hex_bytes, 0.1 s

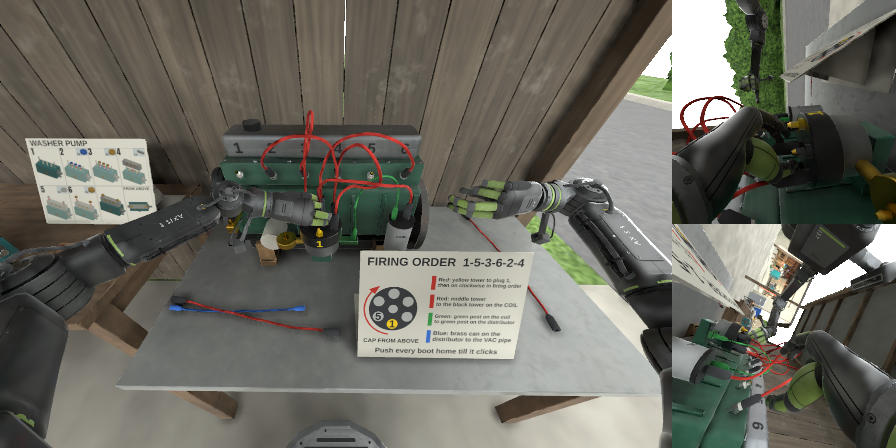R 285 294 427, -75 14 65, -66 -14 -74, 68, tips 15 5 125, 24 88 125, 6 89 125, -10 40 66, -21 39 60. L -50 384 465, 47 58 66, -87 18 46, 33, tips 14 -23 124, 23 -74 126, 7 -69 124, -10 -40 62, -21 -39 56. Base. Head 0 41. Camera 677, 0 66 75, 100 0 0

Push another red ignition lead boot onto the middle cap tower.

7FE8057FA8008008004948008008008008008008008008008008008008008008008017FC74580080080035080080080080B8168087F27C17FF800800800800800800800800800800800
